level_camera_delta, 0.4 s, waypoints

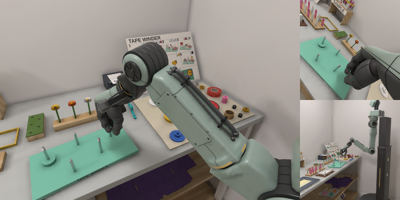R -109 352 392, 0 100 0, -71 0 70, 7, tips 20 43 149, 30 67 149, 8 72 150, -14 52 67. Base. Camera 483, 0 54 84, 100 0 0

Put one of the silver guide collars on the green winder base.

R389515432500479501493t500509497i500498499m500494498r500499500 B500500500
